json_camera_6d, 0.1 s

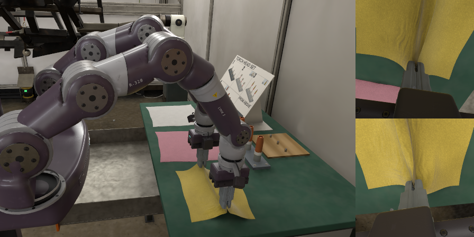R 134 236 819, -4 91 41, 97 -6 25, 3. L 82 152 998, -4 91 42, -97 8 -25, 3. Base. Camera 1414, 4 -91 -41
{"right": {"position": [0.134, 0.236, 0.819], "rotation": [-0.250, -0.404, 0.880, 0.967, -0.062, 0.246], "gripper": 0.003}, "left": {"position": [0.082, 0.152, 0.998], "rotation": [0.256, 0.412, -0.874, -0.966, 0.075, -0.248], "gripper": 0.003}, "base": [0.000, 0.000, 0.000]}

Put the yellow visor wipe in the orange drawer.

{"right": {"position": [0.135, 0.215, 0.810], "rotation": [-0.250, -0.403, 0.880, 0.967, -0.062, 0.246], "gripper": 0.006}, "left": {"position": [0.083, 0.131, 0.989], "rotation": [0.255, 0.412, -0.875, -0.966, 0.072, -0.247], "gripper": 0.005}, "base": [0.000, 0.000, 0.000]}
